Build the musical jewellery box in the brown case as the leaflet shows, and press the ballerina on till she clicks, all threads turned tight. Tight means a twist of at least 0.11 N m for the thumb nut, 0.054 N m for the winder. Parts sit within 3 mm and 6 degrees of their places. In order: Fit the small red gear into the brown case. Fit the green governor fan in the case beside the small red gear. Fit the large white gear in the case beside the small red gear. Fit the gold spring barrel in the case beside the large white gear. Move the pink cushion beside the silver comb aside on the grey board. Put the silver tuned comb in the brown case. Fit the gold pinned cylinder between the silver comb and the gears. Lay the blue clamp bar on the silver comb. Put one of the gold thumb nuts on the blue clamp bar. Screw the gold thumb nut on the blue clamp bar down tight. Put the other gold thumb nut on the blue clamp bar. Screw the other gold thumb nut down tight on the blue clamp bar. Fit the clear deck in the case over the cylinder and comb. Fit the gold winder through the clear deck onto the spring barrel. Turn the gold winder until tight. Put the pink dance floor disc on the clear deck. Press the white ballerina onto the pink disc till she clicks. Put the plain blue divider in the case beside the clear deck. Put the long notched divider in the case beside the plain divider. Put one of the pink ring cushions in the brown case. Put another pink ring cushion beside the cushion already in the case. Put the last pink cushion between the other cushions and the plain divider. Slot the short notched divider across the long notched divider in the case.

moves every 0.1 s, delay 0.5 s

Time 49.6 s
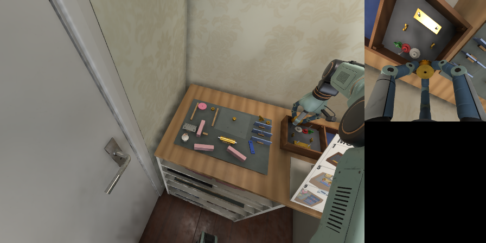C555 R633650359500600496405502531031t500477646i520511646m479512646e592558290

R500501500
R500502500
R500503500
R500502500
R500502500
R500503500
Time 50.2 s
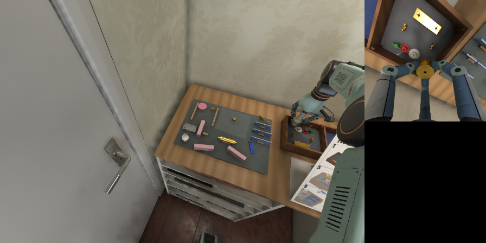C555 R633651359500600496405502531031t500477646i520511646m478512646e592559290

R500504500
R500505500
R500505499
R500504500
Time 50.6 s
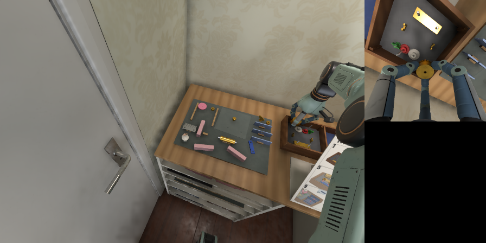C555 R633652359500600496405502531031t500477646i520511646m478512646e592560291

R500504500
R500505500
R500505500
R500503500
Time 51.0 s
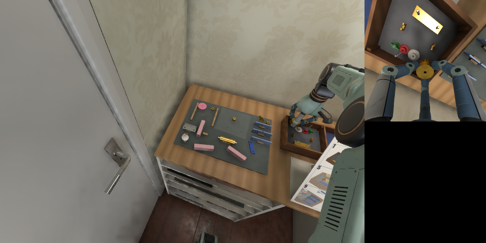C555 R633654359500600496405502531031t500477646i520511646m478512646e592561291

R500501500
hold
hold
Rt500505498i493496497m507497497
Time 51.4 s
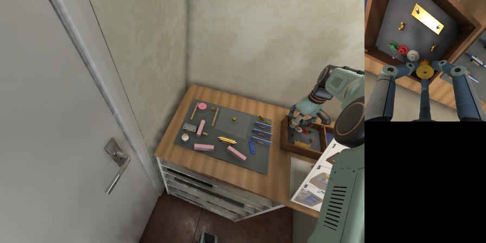C555 R633656359500600495405502531031t500477646i520511646m478512646e592562291

Rt500501500i499500500m501500500
Rt500498500i502501500m498501500
Rt500496500i503502500m497502500
hold
Rm497501500
hold
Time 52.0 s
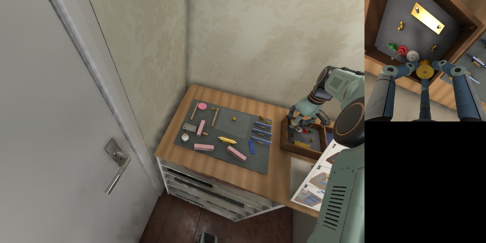C555 R633656359500600496405502531032t500476646i520512647m478512646e592562291

Rm497501501
Rm496502501
hold
R500501500m496502501
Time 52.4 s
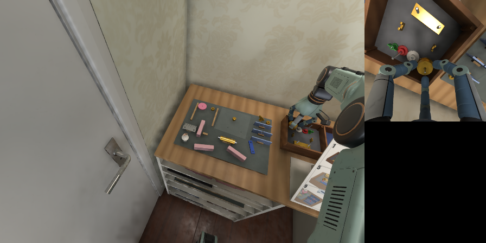C555 R633656359500600496405502531038t500472647i523513647m477513646e592562291

Rm495502501
hold
R500498500
R500493501m495502502
R500486501
R500479500501500500500i501501500m499500501
R500480499502500500500m503499499
R500486499503500500500
R500493500503500501500t500499500i501500500
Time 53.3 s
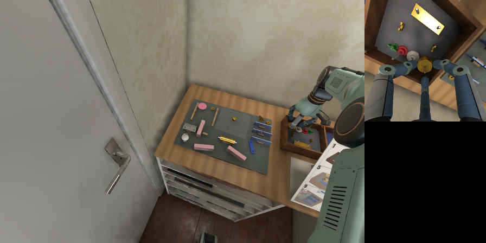C555 R633655359500600496405502531041t500472647i523514647m474514646e592561291

hold
Rm501500500
hold
hold
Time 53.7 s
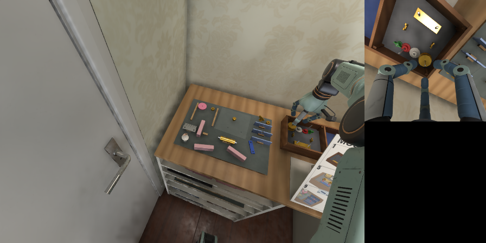C555 R633648359500600497405501531042t500472647i524514647m472515647e592557290

Rt500497501i503501501m498502501
Rt500485504i514508504m487508504
Rt500467505i530517504m470517505
Rt500459501i539523500m461523500
Rt500465497i533519496m466519496
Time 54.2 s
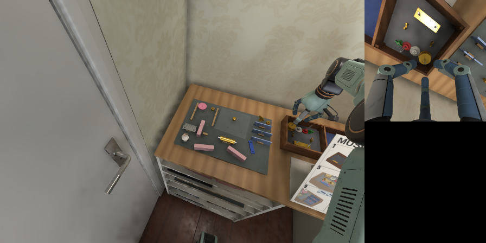C555 R633647359500600500405500531042t500471647i525514647m475514646e592555288

Rt500477495i520512495
Rt500488496
hold
hold
R498495500t500501500m501500500
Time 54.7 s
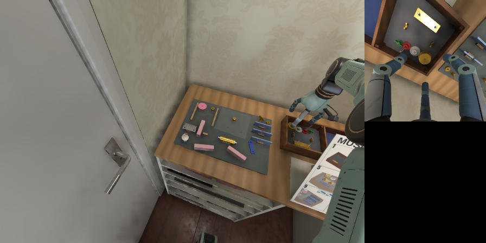C555 R633647359500600500405500531102t500440652i551529652m449529652e592555288

R494491500t500503501i499499500
R486490500t500507502i494497502m506497502
R479492500t500505500i496498500m503498500
R473494500i497498499m503498499
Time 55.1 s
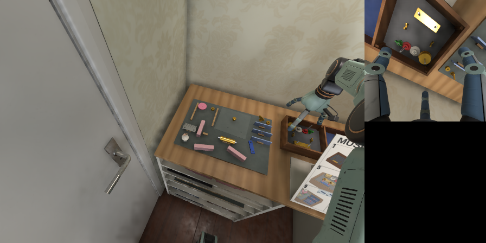C555 R633647359500600500405500531142t500417646i571541647m429541647e592555288

R470496501t500502499i499499499m501499499
R469497501500501500500t500503500i498498499m502499499
R469498500t500503500i496498500m504498500
R470499500t500503500
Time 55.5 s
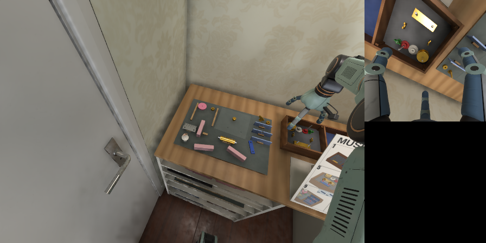C555 R630644359500600500405500531142t500420647i569540647m431540647e590552288

R470500500t500503500i496498500m504498500
R469500501t500503500i496498500m504498500
R469500501t500508500
R469500500t500508500i496498500m503498500
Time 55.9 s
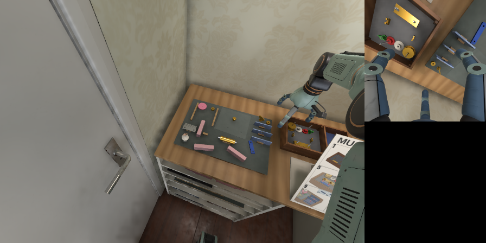C555 R618642359500600500405500532134t500425647i565537647m435537647e583546287

R469500500500501500500t500507500i496498500m503498500
R470500501t500505500i496498500m504498500
R470500500t500505500i496498500m508495500
R469500500t500505500i496498500m504498500
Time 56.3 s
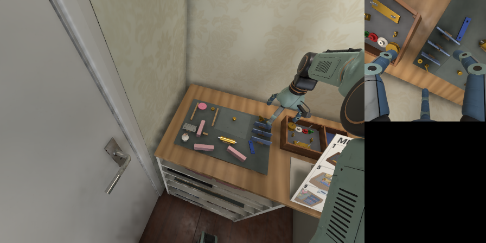C555 R603642359500600500405500532123t500430647i559534647m440534647e575540286

R469499501t500506500i492495500m508496500
R469500500t500505500i496497500m504498500
R469500500t500506500i496497500
R469500500t500505500i496498500m504498500
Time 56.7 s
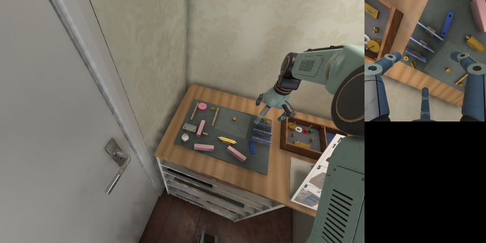C555 R589642360500600500406500533111t500439647i555532647m444532647e569537285

R469500500t500506500i496498500m504498500
R470500501500501501500t500505500i496498500m504497500
R470500501i496497500m504497500
R469500500t500504500i496497500m504497500
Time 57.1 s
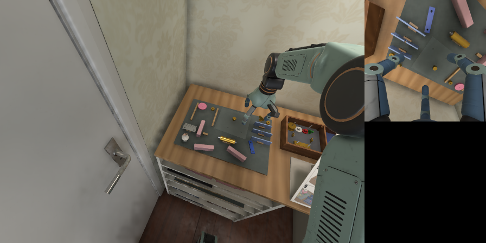C555 R578642360501600500406500533097t500445647i549529647m451529647e565536285

R469500500500500500500t500505498i491495497m509495496
R469500500t500505497i496498500m504498500
R469500500t500505495i494497496m504498498
R469501500t500505494i494497494m505497494
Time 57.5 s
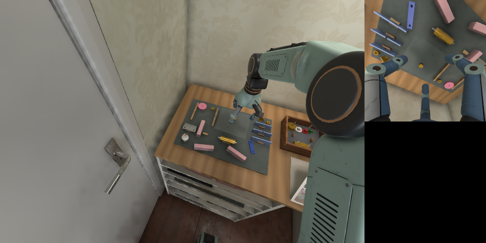C555 R564641360500600500406500534087t500452647i546527647m455526647e559535285

R469502500t500505494m505497494
R469503501500501500500t500505494i496497494m504497494
R470505501i496498494m504498494
R471508500i496498494m504498494
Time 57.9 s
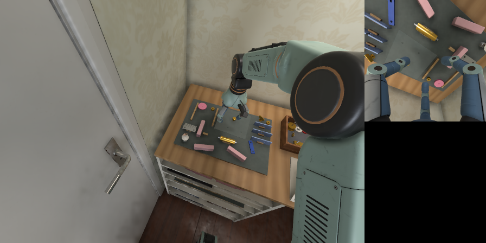C555 R551642360500600500406500534071t500457645i538522645m462522645e553534285

R473512500t500501499i496498496m504498495
R478517500t500501498m504498497
R484520500t500502497
R491518500t500503497i499499499
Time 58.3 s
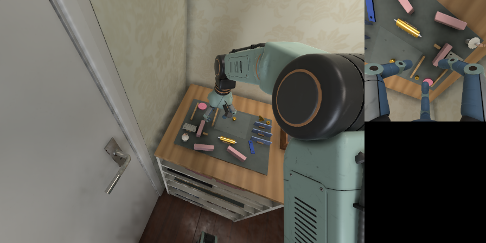C555 R536643360501600500406500535057t500465637i531518638m468518639e545536287

R496513500t500501500m502499499
R499507500t500503500i495497497m505497498
Rt500500501i498499500m501499500
Rt500504498i494497498m505497498
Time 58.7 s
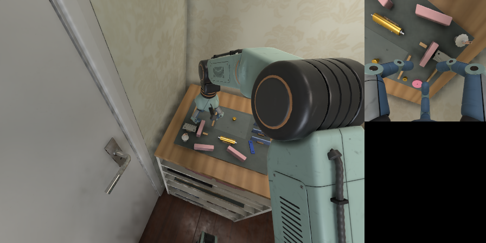C555 R525648360501600500406501535049t500466635i527516633m473516633e540540289

Rt500501499i502501501m497501501
R500501500
R500506501500501500500
R501512501i502501501
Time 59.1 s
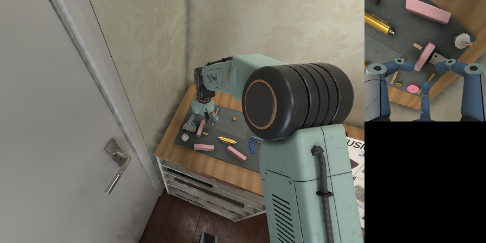C555 R524653360500600500406500535042t500469633i525514631m476514631e540542290

R501519501500501500500
R501523501
R500519500
R500513500
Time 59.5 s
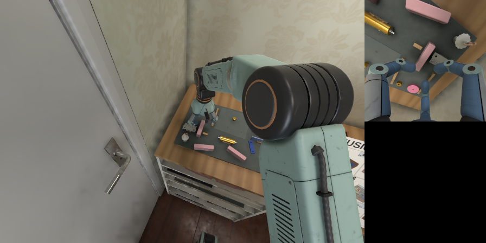C555 R524654361500600500406500535042t500471632i525514632m475514632e540543291

R500507500
hold
hold
Rt500506500i496497500m504498500
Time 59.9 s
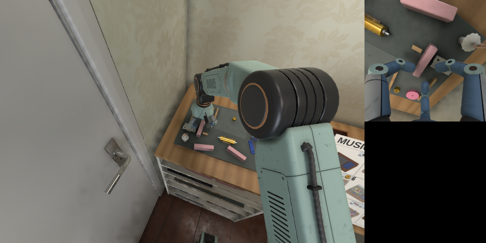C555 R524662361500600500407500536044t500470632i526515633m474515632e539547294

hold
Ri496497500m504498500
Rt500503500i495498500m504498500
Ri495498500m504498500
Rt500502500i495498500m504498500
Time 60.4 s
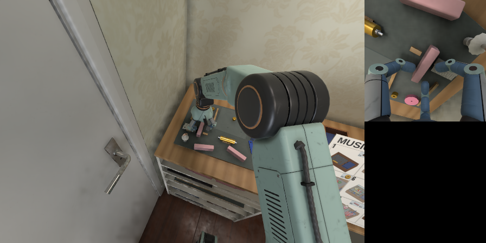C555 R524664361500600500407500536044t500470632i526515633m474515632e539548294

Rt500503500i496497500m504498500
Rt500498500i496497500m504498500
Ri496497500m504498500
Ri495497500m504498500
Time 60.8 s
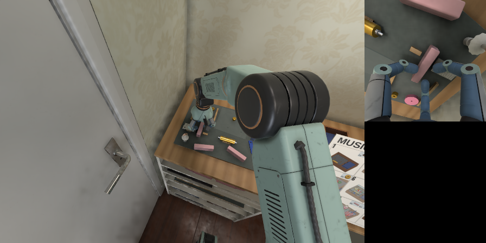C555 R524664361500600500407500536033t500476632i521512633m478512632e539548294

Ri495498500m504498500
Ri495498499m504498500
Ri495497499m504497500
Ri496497500m504497500
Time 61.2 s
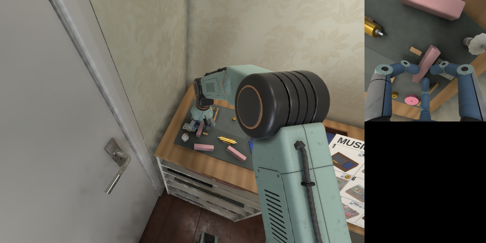C555 R524664361500600500407500536024t500479632i516509633m483510632e539548294

Ri500499500m504497500
Ri501500500m504498500
Rm505497500
hold
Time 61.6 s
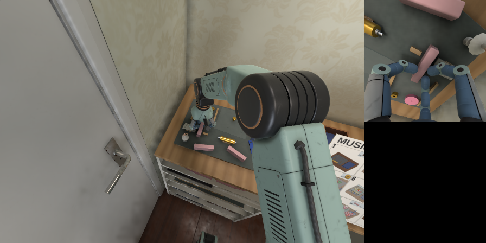C555 R524664361500600500407500536019t500476632i511507633m487508632e539548294

Rt500504500i499499499m501498499
Rt500507499i495497497m503497496
Rt500507498m504496495
hold
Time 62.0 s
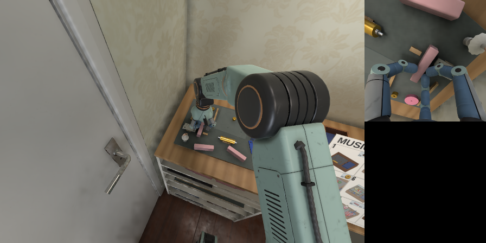C555 R524664361500600500407500536015t500475633i509506633m491505633e539548294

hold
R500495500
R502489503
R509487513
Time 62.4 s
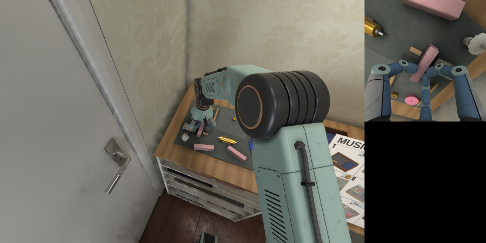C555 R524664361500600500407500536013t500476633i509506633m493506634e539548294

R515490523t500506497i496496497m504495496
R518497526i495496496m505495495
R516504524t500507496i495495495
R510507516t500508496i494495495m506494494
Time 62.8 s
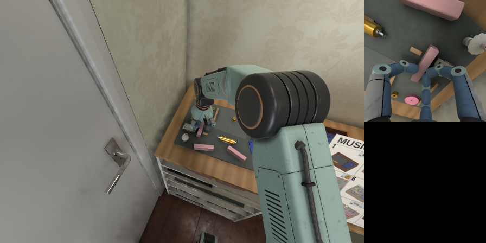C555 R524663361500600500407500536012t500477633i507506632m494506633e539547294

R504508507
R501507502
R501506500
R500505500
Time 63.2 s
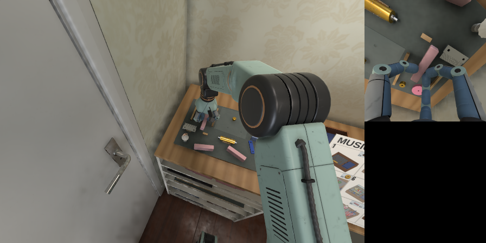C555 R530660370500600500407500536011t500477633i507506632m494506632e542553298

R500504500
hold
hold
Rt500507496i497496496m504496495
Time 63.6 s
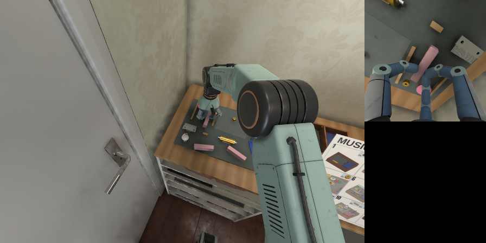C555 R532663373500600500407500536011t500476634i506505631m494505632e543556299

Rt500501499i506502500m494501499
Rt500496499i516507501m484507501
Rt500493501i519509502m480509502
Rt500493501i515508502m484509502
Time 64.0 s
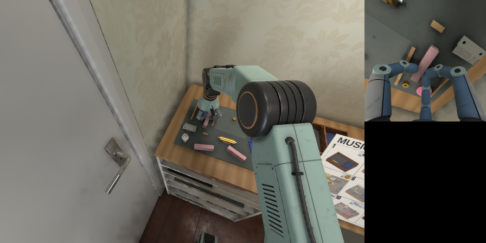C555 R532664373500600500407500536011t500477634i506505631m494505632e543557300

Rm492505500
hold
Rt500500499m499500500
hold
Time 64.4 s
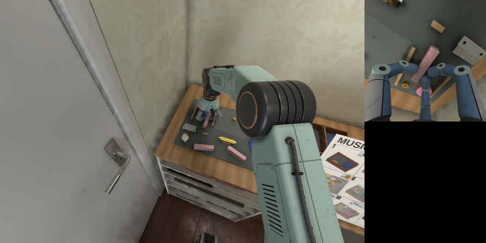C555 R532664373500600500407500536024t500475633i515509631m486509632e543557299

hold
R500495500
R500489500
R500483499
R500480499
R500487500
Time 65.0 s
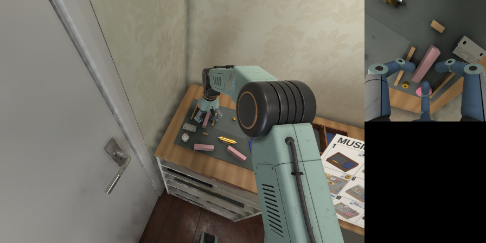C555 R532664373500600500407500536044t500470633i526515633m474515633e543557299

R500497501
R500505501
R500507500
hold
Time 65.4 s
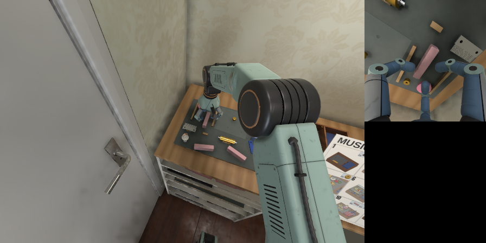C555 R532660373500600500407500536045t500470633i526515633m474515633e543555298

hold
hold
Rt500498502i502501502m498501502
Rt500488509i511506509m489507509
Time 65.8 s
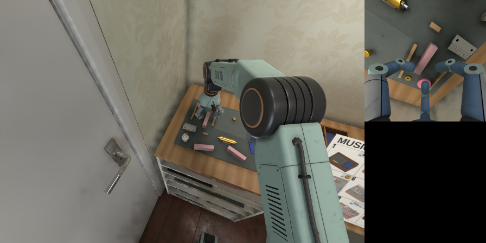C555 R532658373500600500407500536045t500470633i526515633m474515633e543554298

Rt500474514i527516515m473516515
Rt500456512i536521512m464521512
Rt500464505i533519504m467519504
Rt500476499i520512499m480512499
Rt500490498
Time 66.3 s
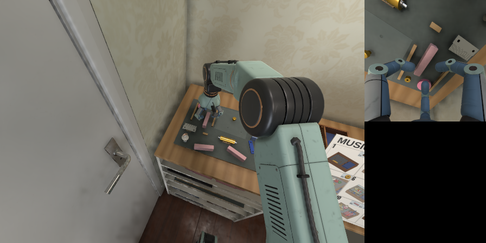C555 R532659373500600500407500536047t500469634i527516634m473516634e543554298

Ri503502499
Rm499500500
Rm500499500
R499498499500499500500
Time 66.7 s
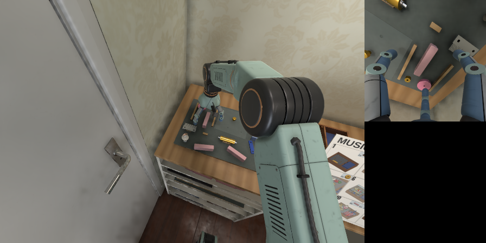C555 R532659373500600500407500536135t500425648i565538648m435538648e543554298

R498496499500497500500t500502500i499499500m501500500
R497496498500493500500t500506502i493496503m506497503
R496496497500490500500t500505500i496497500m504498500
R494496496500488500500
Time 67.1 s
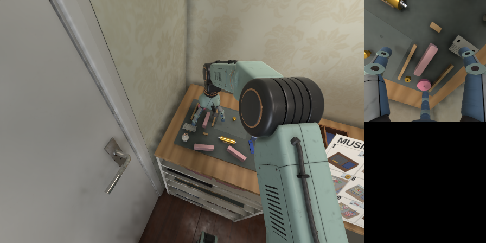C555 R532659373500600500407500536142t500418647i571541647m429541647e543554298

R493497496500486500500t500502499i499499499
R493499495500486500500t500503499i498499499m502499499
R494499495500486500500t500503500i497498500m503498500
R494498495500485500500t500503500i496498500m503498500
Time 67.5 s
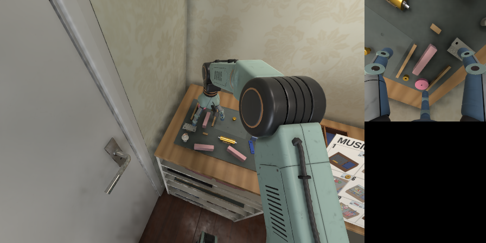C555 R531657372500600500404500529141t500422648i567539648m432539648e543553297

R493498495500485500500t500503500i496498500m503498500
R493499495500486500500t500503500i496498500m503498500
R493499496500486500500t500508500i496498500m503498500
R494499495499486500500t500503500i496498500m503498500
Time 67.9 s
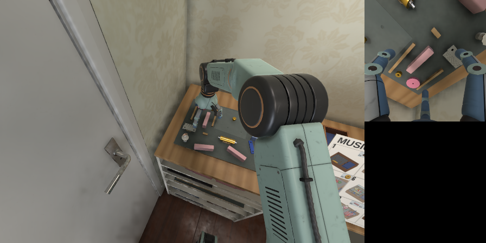C555 R528656371500600500400500509133t500426647i564537647m435537647e542551296

R494500495499486500500t500508500i496498500m508496500
R493500495500486500500t500504500i496498500m503498500
R493499496500486500500t500508500i496498500m508496500
R493499496500486500500i496498500m503498500
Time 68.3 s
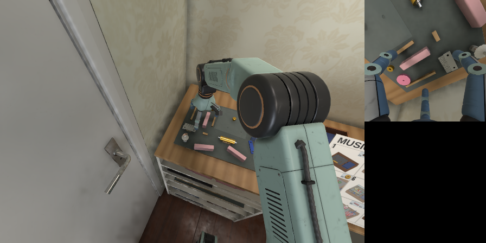C555 R526656369500600501401500487123t500430647i559534647m439535647e540549295

R493500495500485500500t500506500i496498500m508496500
R493500495500486500500t500505500i496498500m503498500
R494499495500486500500t500506500i496497500m503498500
R494499495500486500500i496497500m503498500
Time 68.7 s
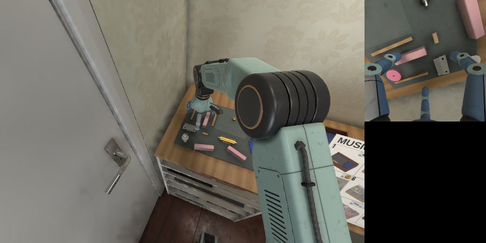C555 R523655366500600500406500466111t500438647i555532647m445532647e539548294

R493500495500486500500t500506500i492495500
R493500495500486500500i496498500m504498500
R493500496500486500500t500506500i496498500m508495500
R494500496500485500500i496498500m504498500
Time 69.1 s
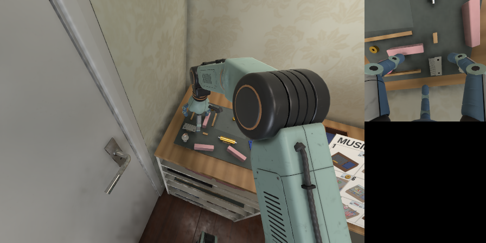C555 R520655364500600500415500447098t500445647i550530647m451528647e538547293

R494500495500485500500t500504500m504498500
R494500495500486500500t500504500i496497500m504498500
R493500495500486500500t500505500i496497500
R493500496500487500500t500505500i496497500m504497500
